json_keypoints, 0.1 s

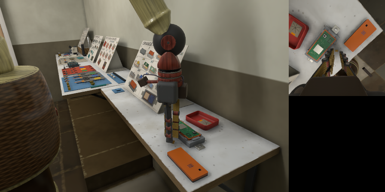R 435 -429 793, 1 0 -100, -85 -53 -1, 20. Base. Camera 90 -770 1112, 55 75 -36, 79 -61 -6
{"arm": {"points": [433.8, -428.5, 912.5, 452.1, -418.1, 792.7, 418.3, -439.2, 792.4]}, "base": [0.0, 0.0, 0.000]}

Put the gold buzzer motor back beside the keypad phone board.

{"arm": {"points": [434.7, -429.6, 903.6, 451.3, -420.0, 783.7, 419.5, -439.7, 783.5]}}
